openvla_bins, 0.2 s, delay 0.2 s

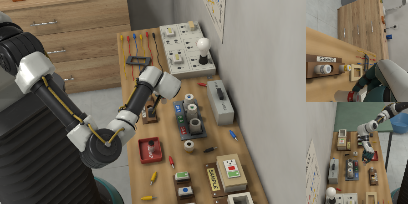R 37 -27 1407, 40 27 88, -78 -40 48, 7, tips 15 30 124, 16 61 125, 6 44 64, -9 41 57, -21 40 52. Base. Camera 1093, -7 -71 -70

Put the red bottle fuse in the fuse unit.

158 141 113 130 149 148 0 128 128 128 128 128 128 128 128 128 128 128 128 128 128 128 128 128 128
